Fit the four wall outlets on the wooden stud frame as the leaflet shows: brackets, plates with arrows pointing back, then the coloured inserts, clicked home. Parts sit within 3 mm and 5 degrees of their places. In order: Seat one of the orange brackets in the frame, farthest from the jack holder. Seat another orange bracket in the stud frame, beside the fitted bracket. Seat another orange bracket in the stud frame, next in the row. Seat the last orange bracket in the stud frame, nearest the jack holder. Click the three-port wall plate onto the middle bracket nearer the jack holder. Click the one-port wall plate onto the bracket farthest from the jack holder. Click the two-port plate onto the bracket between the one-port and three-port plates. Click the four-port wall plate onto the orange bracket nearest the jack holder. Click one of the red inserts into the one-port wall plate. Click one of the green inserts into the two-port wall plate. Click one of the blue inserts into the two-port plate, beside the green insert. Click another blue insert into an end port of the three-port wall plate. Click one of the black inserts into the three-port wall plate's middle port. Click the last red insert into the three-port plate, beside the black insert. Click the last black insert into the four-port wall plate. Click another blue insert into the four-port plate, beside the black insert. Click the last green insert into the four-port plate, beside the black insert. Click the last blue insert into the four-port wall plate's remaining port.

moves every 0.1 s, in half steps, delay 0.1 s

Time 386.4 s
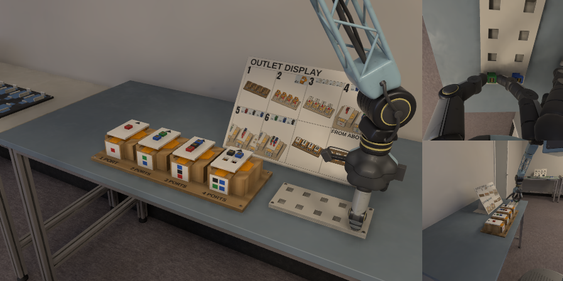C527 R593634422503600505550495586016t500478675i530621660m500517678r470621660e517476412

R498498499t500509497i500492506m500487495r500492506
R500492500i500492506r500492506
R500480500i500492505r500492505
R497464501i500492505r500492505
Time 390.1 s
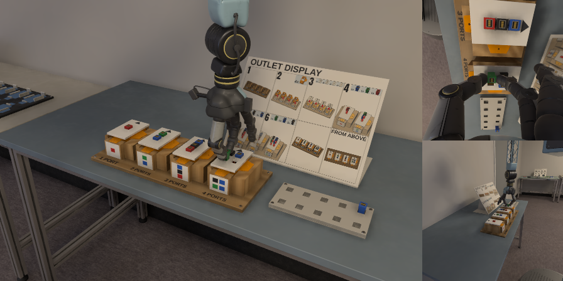C527 R519617469503600505550495586015t500478675i530595677m500516677r470594676e506433457

hold
Rt500505499m500494498
Rt500501500m500499500
Rt500499500m500501500
hold
Rt500499499m500500499
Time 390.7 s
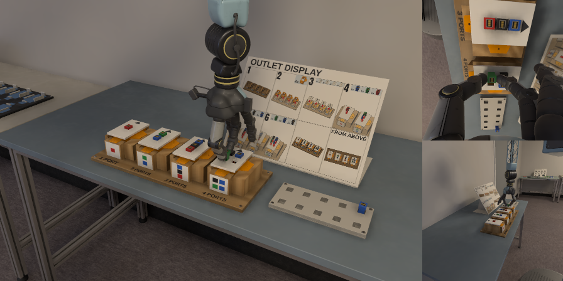C527 R520617469503600505550495586017t500477676i530595677m500518678r470594676e506433457

Rt500498500i500502499m500501500r500502499
Rt500497500i500504498m500503500r500504498
hold
Rt500499500i500508496m500503500r500509496
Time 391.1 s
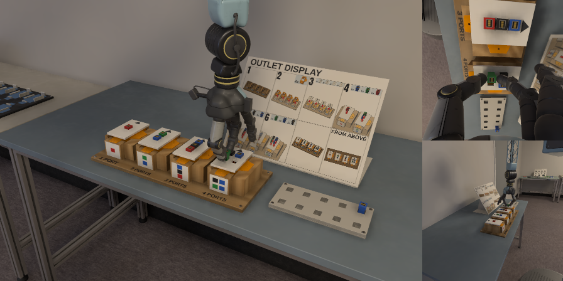C527 R520617469503600505550495586021t500475675i530596676m500519678r470596675e506433457

Rt500501500i500515491m500502500r500516492
Ri500516490m500502500r500518489
Ri500515489r500516489
Ri500512490r500512491
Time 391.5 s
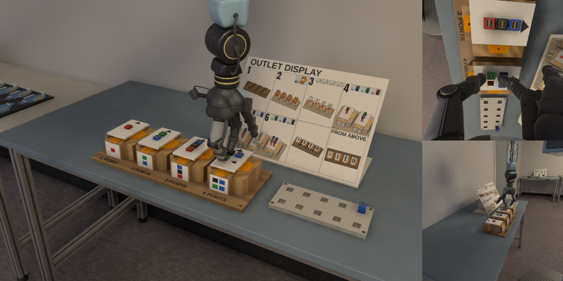C527 R520617469503600505550495586024t500475675i530610668m500522678r470611667e506433457

R498496499t500498500i500509493m500503500r500508494
R497490496
R492490485i500503498m500502500r500501499
R482496472
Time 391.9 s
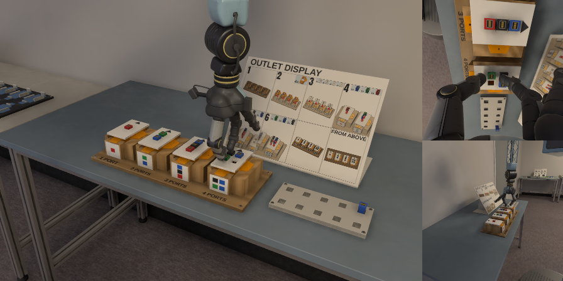C527 R519616468503600505550495586027t500474675i530624658m500524678r470624658e506432457

R482504472r500501499
R492514485
R497518496r500503497
R500518500
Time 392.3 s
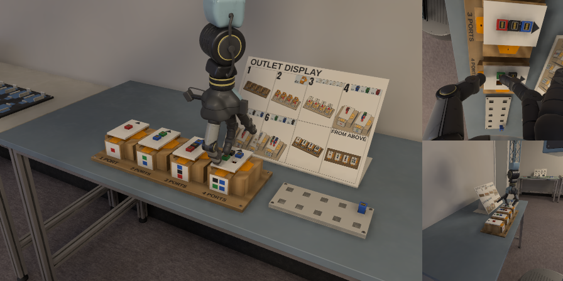C527 R516617464503600505550494586029t500473675i530625657m500525678r470623659e507433454

R498518499
Rm500501502r500503497
Rm500502503
R497514496m500503504
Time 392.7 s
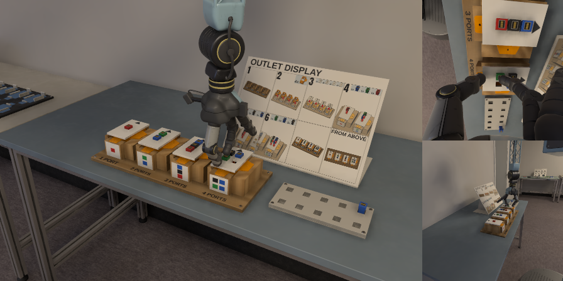C527 R517618464504600506550493586027t500473675i530625657m500523676r470622659e507434453

Rr500504496
R497510496m500503505
R499504497m500504504
R504496495496506503500m500504504
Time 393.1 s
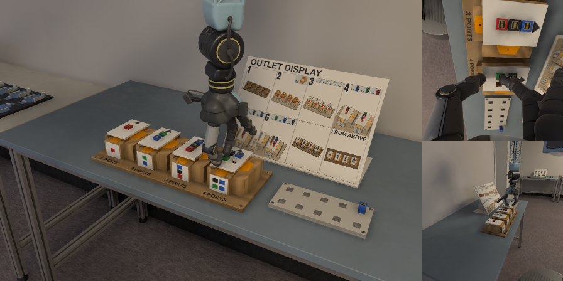C527 R517617464504600506550493586027t500473675i530625657m500524677r470622659e507433452

R514486493496516503500
R534482490497536501500
R552486483500556500500m500499499
R567494476500572500500m500498498
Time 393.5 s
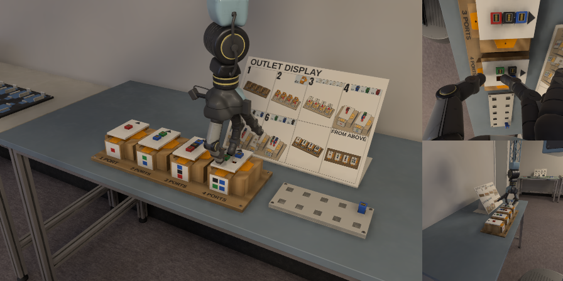C527 R520615462503600504561495579031t500473675i530625657m500528681r470622659e506431452

R577504473500582500500m500498498
R582508473500588500500
R582510472500588500500
R583510471498588499500
